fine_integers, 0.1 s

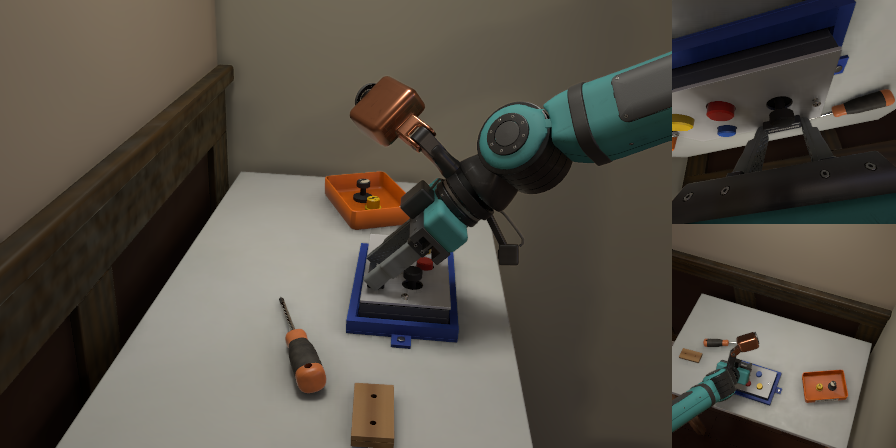R 741 7 57, 66 20 -72, -28 96 0, 46. Camera 498 747 470, 34 -84 -42, -92 -39 3
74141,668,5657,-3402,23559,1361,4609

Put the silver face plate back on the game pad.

74225,670,5593,-3300,23581,1326,6209
